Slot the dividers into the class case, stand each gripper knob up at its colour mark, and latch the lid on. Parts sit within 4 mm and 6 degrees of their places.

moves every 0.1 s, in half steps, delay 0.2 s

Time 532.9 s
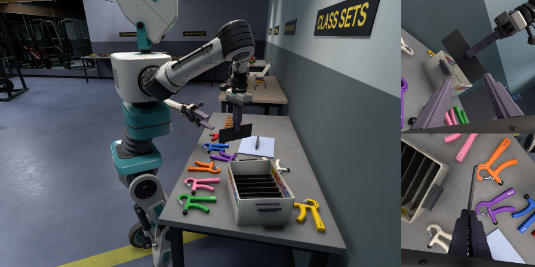C524 R539599472499600501459499591003e519508399 L509602518551504414451419467047e411582617

R523512372496520499500e431614403 L461504577572518436500
R523512374496518499500e428648423 L461504577572522439500
R523512377497518500500 L461504574569528442500
R524512379497520500500 L461504574567532443500
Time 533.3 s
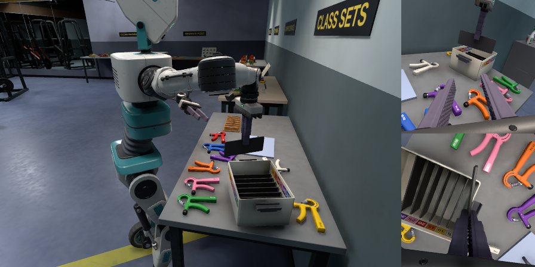C524 R544601444500600501473499596003e503535378 L500603535550526417419480445047e400566624

R524512376497520500500e445594492 L459502579567538443500
R520512377496520501500e448536487 L458502580569544444500
R517510386494518500500e456504484 L458504580567548446500
R517506411496514499500e469498488 L458504580564552449500
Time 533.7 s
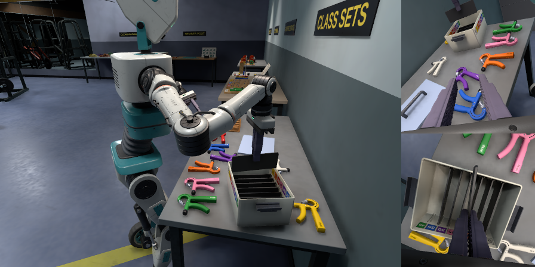C524 R549604418500600502488498599003e490559374 L491603553545548425413543475040e390553626

R512502446 L458502580563558453500
R506500475497502500500 L458502580563562456500
L456502581560566458500
L456500581557570461500
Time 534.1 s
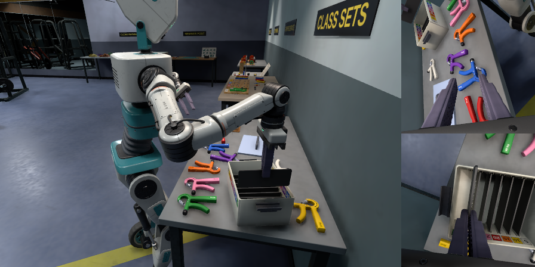C524 R551606402500600501496499600003e485559373 L481604570538567436439570537040e382543625

L456500581556574465500
L458500583554578467500
L456502581551580472500
L456500581550584477500
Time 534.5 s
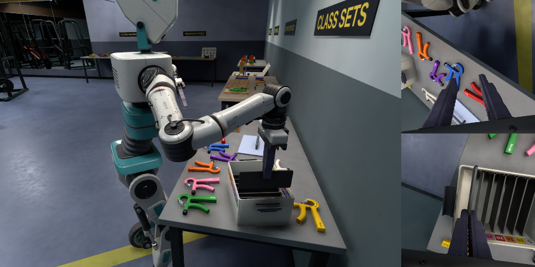C524 R551606401500600500496500600003e485559373 L471604589529582451493553585040e377536623

L455498583547586479500
L455498583544588485500
L455500583541590491500
L456498584538592493500
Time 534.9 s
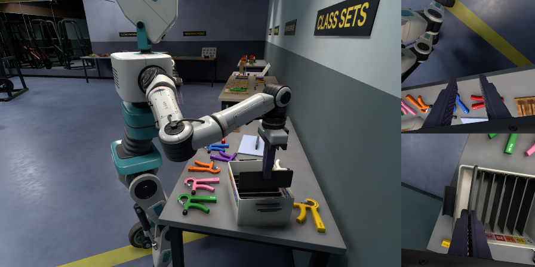C524 R552606401500600500496500600003e485559373 L463604605520592467549520585040e375533622

L456496584537594498500
L456496579534590503500
L461498572527582507500
L469498558520564509500
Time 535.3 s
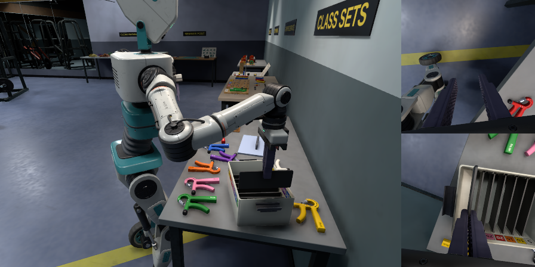C524 R551606401500600500496500600003e485559373 L452603626507599488597496526040e373531621

L481498535513540504500
L490498515506520503500
hold
hold
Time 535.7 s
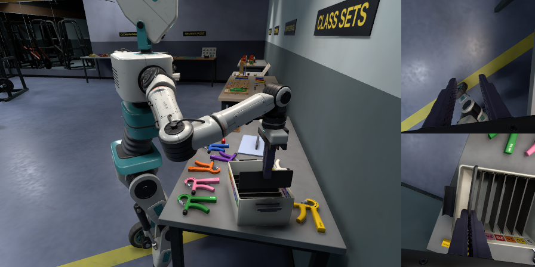C524 R552606401500600500496500600003e485559373 L446602636501600499599499486040e373530620

L500502500
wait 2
R501502499
R501508499
R501522499
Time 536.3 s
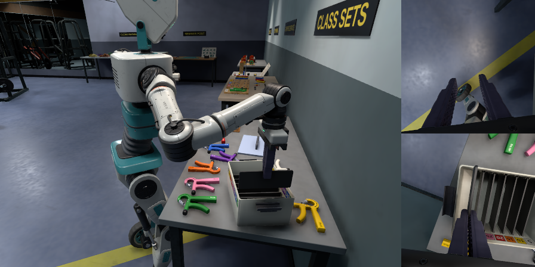C524 R552606401500600500496500600003e485559373 L446602637500600500599500483040e373531620

R500534500
R500544500
R500552500
R497556500
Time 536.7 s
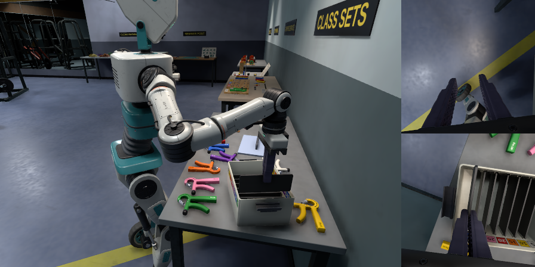C524 R552611401500600500496500600003e485560373 L446602637500600500599500483040e373531620

R499556499
R499556499
R499558499
R500558500
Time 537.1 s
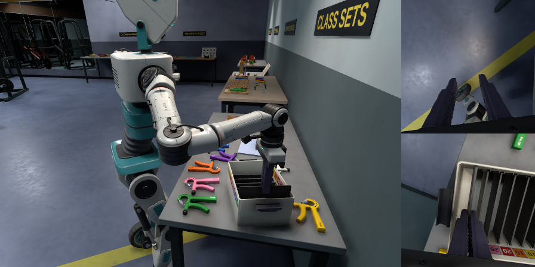C524 R552624401500600500496500600003e483562373 L446602637500600500599500483040e373531620

R500556500
R500550500
R500542500
R500526500
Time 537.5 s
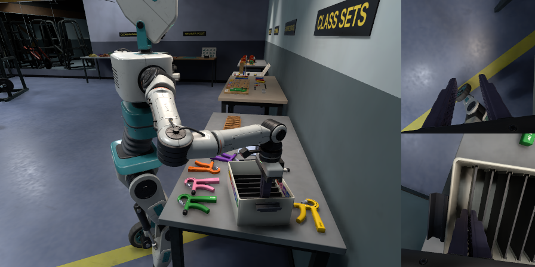C524 R552634401499600500496500600003e483563373 L446602637500600500599500483040e373531620

R500512500501500499512
R499510499
R499512499
hold
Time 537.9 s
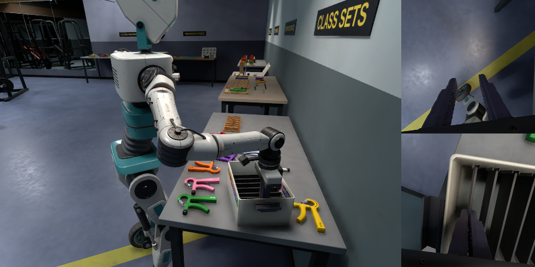C524 R552640401500600500496500600003e483563373 L446603637500600500599500483040e373530620

hold
R501496501
hold
hold
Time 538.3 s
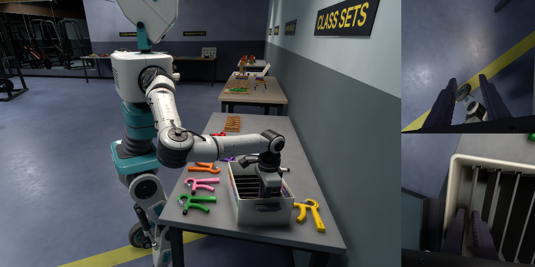C524 R552641401500600500496500600015e483564373 L446602637500600500599500483040e373531620

hold
R500490500
R500474500
R499440501
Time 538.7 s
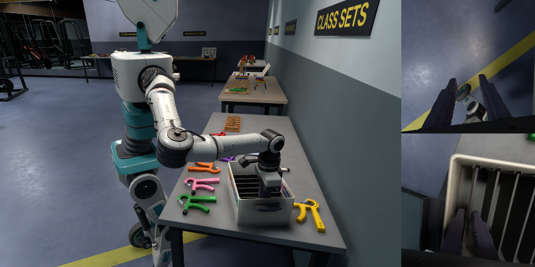C524 R552641401500600500496500600015e483564373 L446602637500600500599500483040e373531620

R501408501
R503390500499502501500
R503392500499504501500
R503432500
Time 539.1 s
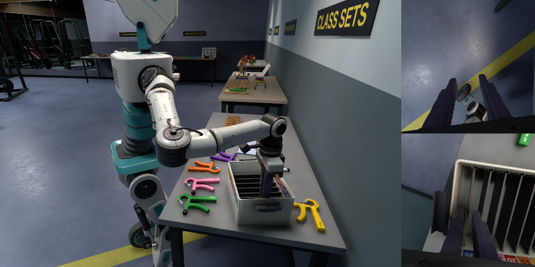C524 R552625401500600500497500600015e482563373 L446602637500600500599500483040e373531620

Re510514507
R500498500e507532513
Re505534514
Re503534514
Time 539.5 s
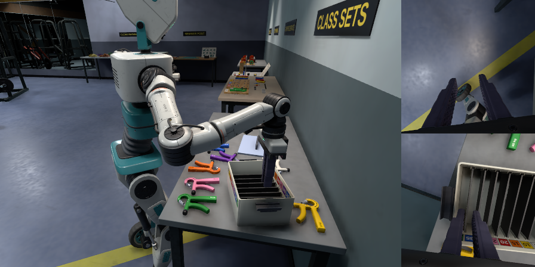C524 R552613401500600500498500600015e485564374 L446602637500600500599500483040e373531620

R513496499497514500519
R535486499494538500500
R547486502493548501500
R541498502494544500500
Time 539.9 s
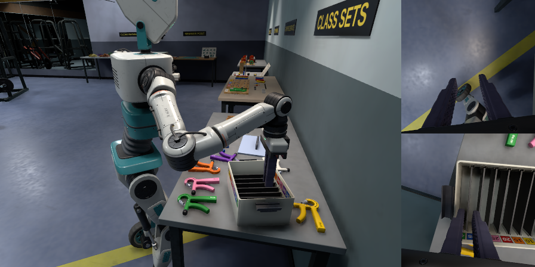C524 R556612401500600498512502599025e489565376 L446602637500600500599500483040e373531620

R537508501494538497500
R534510500494534497500
R535510502494534497500
R534510500496534499500
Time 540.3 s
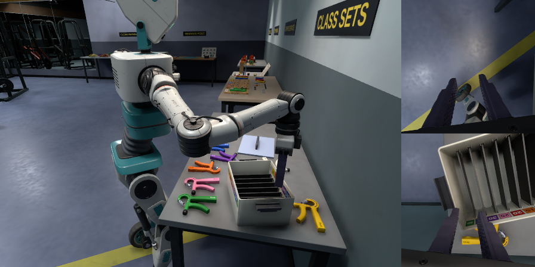C524 R564612401499600493538507592034e495558376 L446602637500600500599500483040e373531620

R525508498497530497500e521472507
R523506497497524497500e517530514
R521510502497520497500e520550520
R523508503497520497500
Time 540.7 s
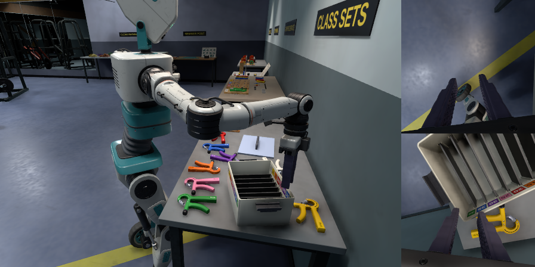C524 R570614401498599490561509579034e503550378 L446602637500600500599500483040e373531620

R520508500496520499500
R520506500496520499500
R520506500497522497500
R520506500496522496500
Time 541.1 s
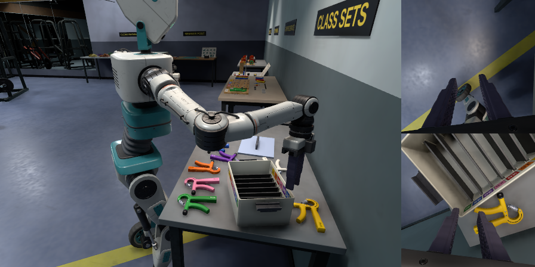C524 R575616401497599488573510568034e507558383 L446602637500600500599500483040e373531620

R528508500494528497500
R554518501490556493500
R579530501485582487500
R586546503483588486500
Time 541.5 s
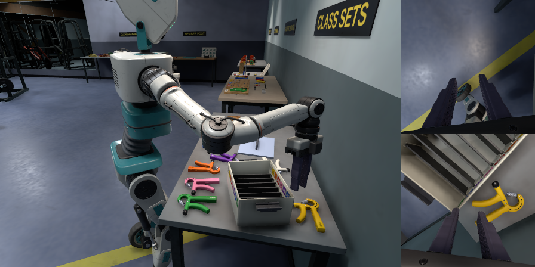C524 R583618401497599484589510544034e514564391 L446602637500600500599500483040e373531620

R579558501485580484500e564504594
R557572501487556487500e541498574
R533574499490532490500e525508554
R516556499496514493500 L500500500
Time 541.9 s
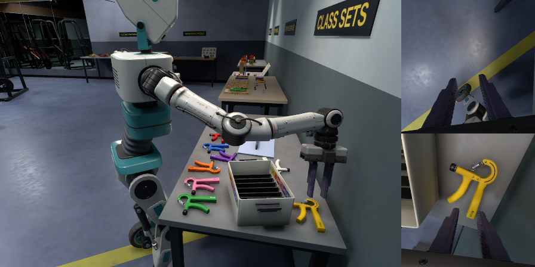C524 R599631402494597476599503487034e528566412 L446602637500600500599500483040e373531620

R506532497
R500514497
hold
hold
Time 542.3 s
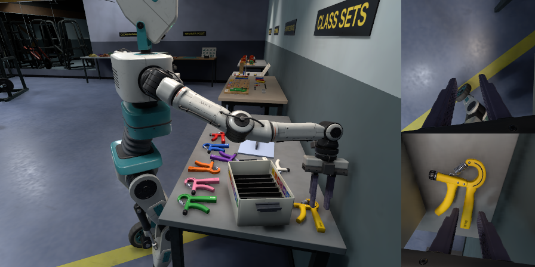C524 R601639401495597475598500481034e529568416 L446602637500600500599500483040e373531620

hold
R501504499
R501510499
R500522497
R499534493
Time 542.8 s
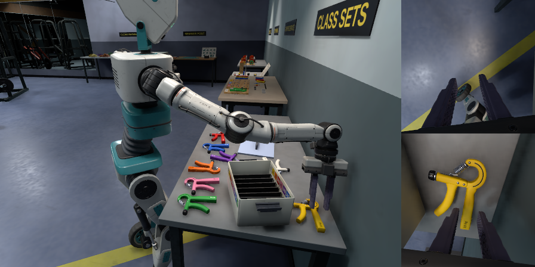C524 R601639401495597475598500481034e529568416 L446602637500600500599500483040e373531620

R499540490
R499538490
R500526494
R500512497
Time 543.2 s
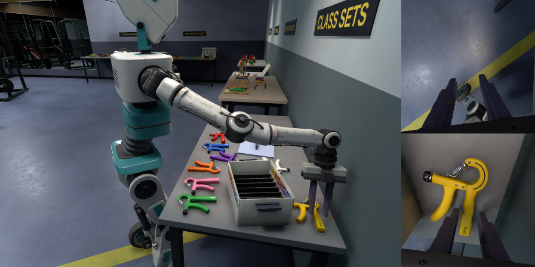C524 R601646400495597475598500481034e530569418 L446602637500600500599500483040e373531620

R500504497
hold
hold
R500500500500500500466
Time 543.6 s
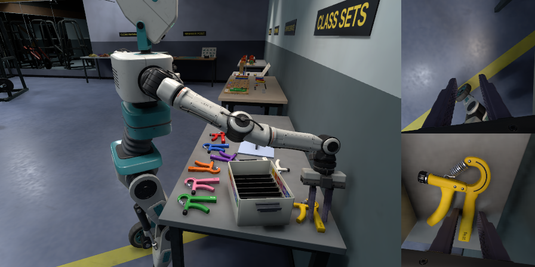C524 R601650399495597475598500481034e530569420 L446602637500600500599500483040e373531620

R500500500
hold
hold
hold
hold
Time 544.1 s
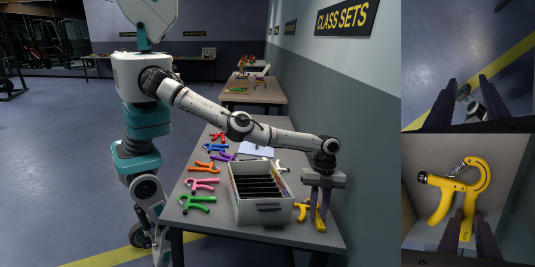C524 R601650399495597475598500481021e530569420 L446602637500600500599500483040e373531620

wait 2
R500492500
R500476500
R500442500
R497408506501498501500
R490390521507484504500e489470452
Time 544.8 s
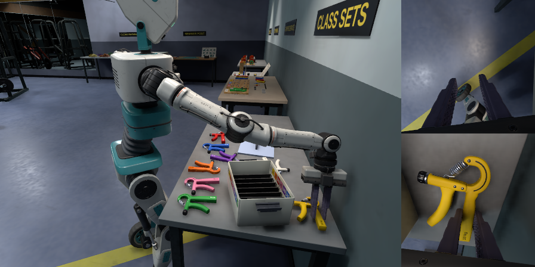C524 R601644399496597474598499481021e529569416 L446602637500600500599500483040e373531620

R478386541514468509500
R464392566522448512500
R456400587530432513500
R452404597532422510500e489466463
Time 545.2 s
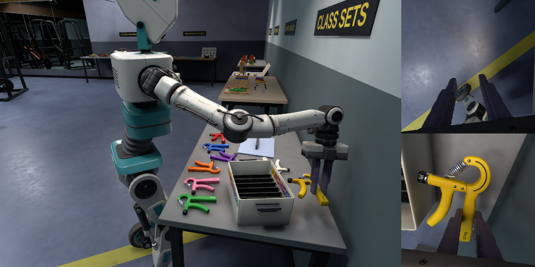C524 R598622406496598481600504499021e527564408 L446602637500600500599500483040e373531620

R450406601534418506500e489450460
R448408601534418503500e489446466
R448408604535420499500e490448473 L500498500
R449408605537418495500e497460486 L500488500
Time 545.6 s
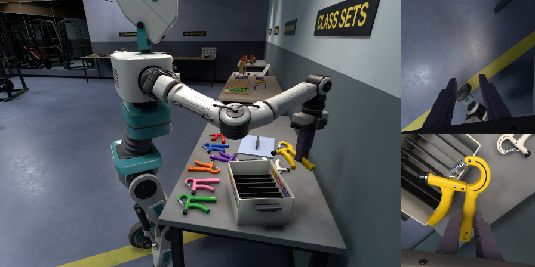C524 R586599429496600504578501563021e523553397 L446602637500600500599500483040e373531620

R448412607537416489500e497472491 L501474499
R446434611537414481500e490486487 L503466497
R445458615540412475500 L511462492501500499494
R443486617541412468500 L530466474
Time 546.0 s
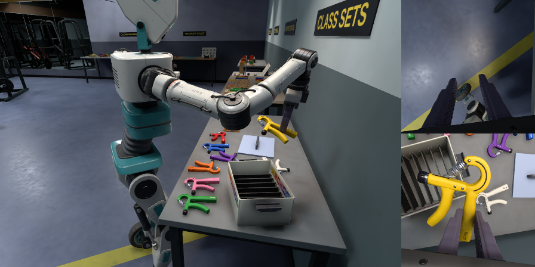C524 R574581453496596527524475594021e521547394 L446597637500600500599500483040e373531620

R445508618542414462500 L553474454500502500500
R445516618540416458500 L574472439
R443516619540418452500 L586468428499502501500e615580536
R445516618542422445500 L592466422e627548527
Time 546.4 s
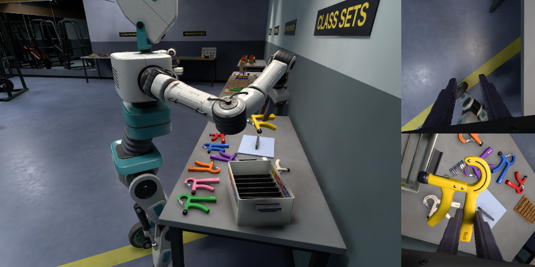C524 R563581475495588548463454581021e519549391 L455591629500600500598500482037e379536624

R443516617543426441500 L593464421500504500500e623512517
R445516615542432437500 L592464419e619486507
R445516615541436430500 L592466419500502500500e616462499
R445514615539440426500 L593466421e606446492
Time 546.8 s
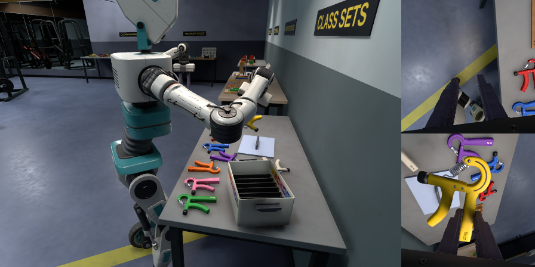C524 R548585503495570572407470522021e516558391 L477583610500600500598500481034e412546630

R445514615541446424500 L592464422500502497500e596434482
R445514615541452419500 L592464422500504497500e590420472
R445514612541456416500 L592464422499504499500e588416459
R445512612538462413500 L593464421e586422447
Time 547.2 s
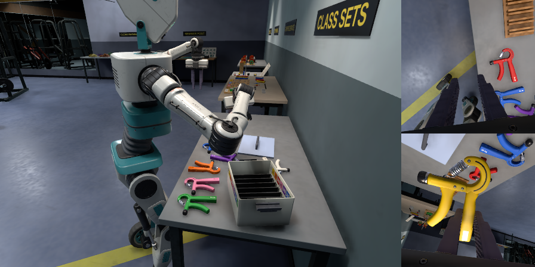C524 R537589525496551586403519483021e517568396 L495576594499600501598501479034e431536627

R445512612538468410500 L592466422497502497500e584442440
R443512611538474407500 L586468428e580460436
R446514608537480409500 L576472435500504497500e566464436
R449514600534488414500 L553484454e542474454
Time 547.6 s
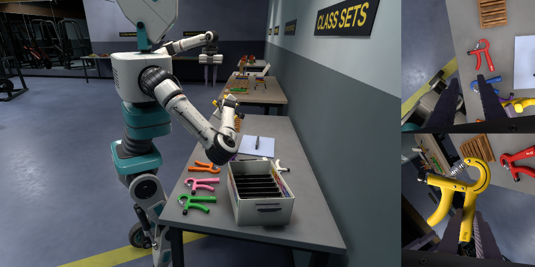C524 R523592553497524597452585477021e514588414 L517567575499600500597501478034e455517612

R455510586529492424500 L529496475e520492478
R467506558519496448500 L511510492497500497500e507504496
R483504531510498473500 L504518499
R493502513504500487500 L501512499
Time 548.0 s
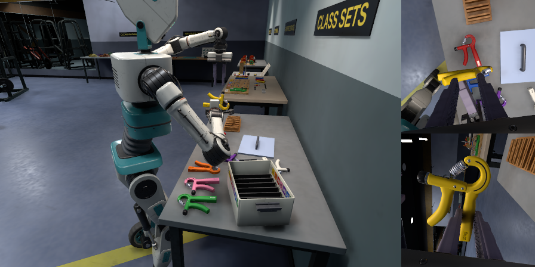C524 R514595570497506600502600494021e512596426 L525565568500600501597501476034e462514604

hold
hold
hold
hold
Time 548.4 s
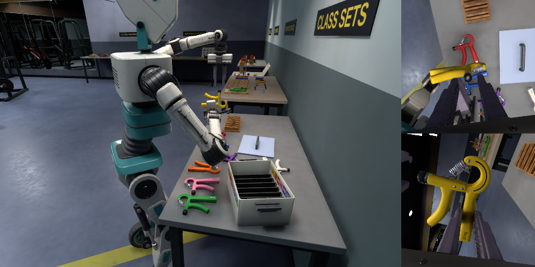C524 R512595572498503600510599497021e511598430 L525567568500600500597500476034e462515605

hold
R503500500
hold
R503500500
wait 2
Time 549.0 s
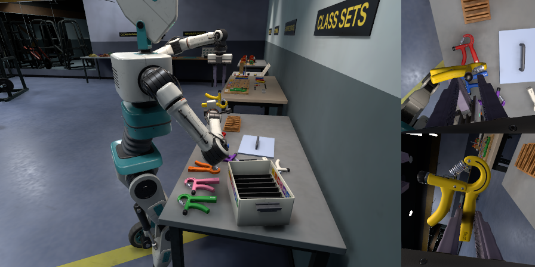C524 R513595572498503600510599497021e512597430 L525567568500600500597500476034e462515605

hold
B500500498
B500500490
B500500480
B500500469
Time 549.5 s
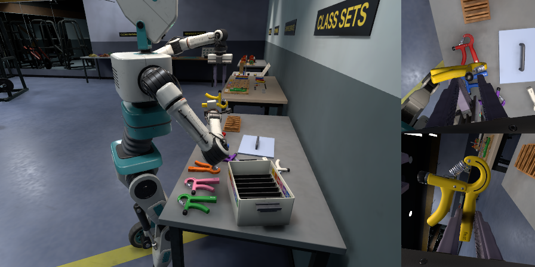C524 R513595572498503600510599497021e512597429 L526567568500600500597500476034e462515605

B500500460
B500500451
R501498499 L501500499 B500500443
B500500437
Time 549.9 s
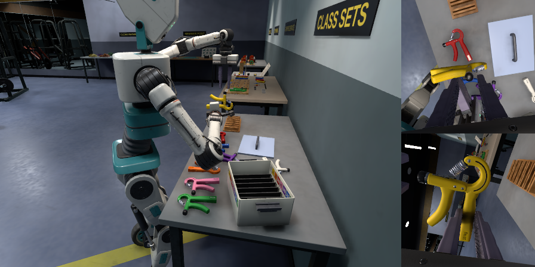C524 R523595560511503599510599496021e503597419 L534568554500600500593500464034e476515599

L500500497 B500500431
R499500499 B500500427
B500500424
B500500423
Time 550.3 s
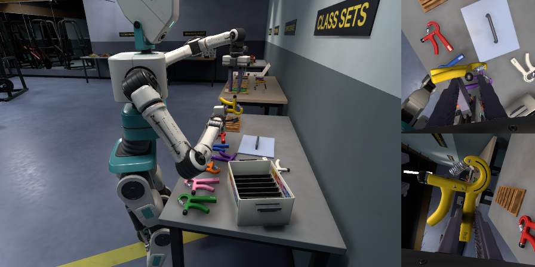C524 R533595541529503596509599494021e491597408 L544568533500600500585500447034e492515590

B500500423
B500500425
B500500428
B500500432
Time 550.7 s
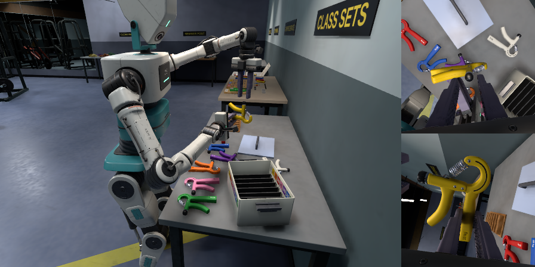C524 R542595510553503585507599492021e463597392 L550568500500600500568500427034e518515566

B500500438
B500500445
B500500453
B500500461
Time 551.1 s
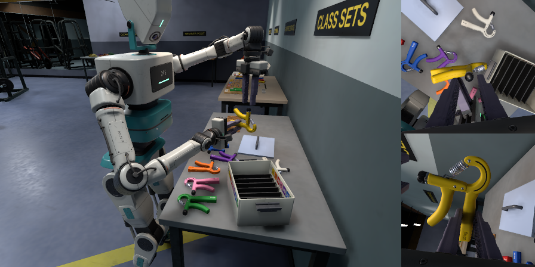C524 R543595487569503573505599491021e442597387 L549568475500600500553500415034e530515546

R501500501 L500500503 B500500471
B500500481
R500500503
R500500503 L501500501 B507500499
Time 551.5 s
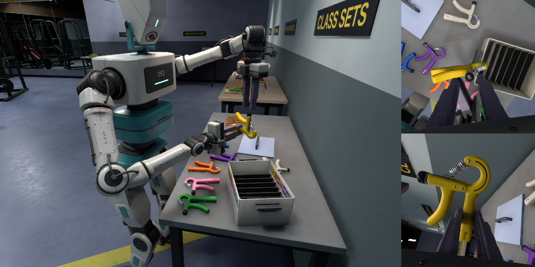C524 R542595477575503566505599491021e433597386 L547568465500600500545500410034e534515538

B521500501
B532500500
R506502497 B532500500
B521500500
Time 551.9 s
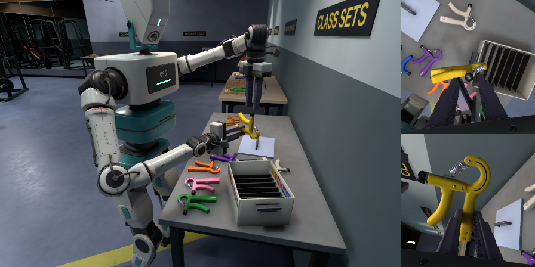C524 R547595474576503565505599490021e435598385 L552567462501600500544499410034e538515535

hold
hold
hold
hold
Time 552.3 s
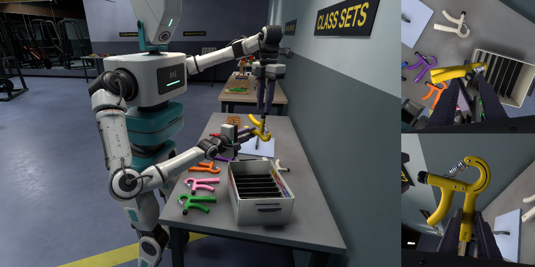C524 R555595471575503566504599490021e445597380 L560568459500600500544500410034e547515531

hold
hold
hold
hold
